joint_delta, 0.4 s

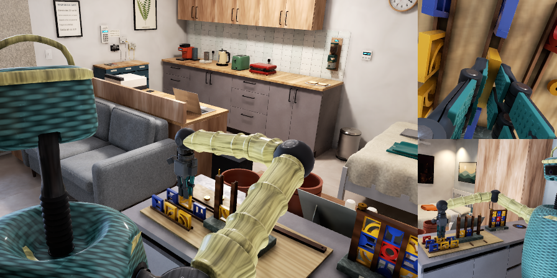R joints 107 28 70 88 106 79 0, 823 -65 98, 0 0 -100, 82 -57 0, 11. Torso joints 689. Base. Camera -429 -320 821, 93 12 -36, 15 -99 4

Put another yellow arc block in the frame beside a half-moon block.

R558538515545534544506489 B500500500
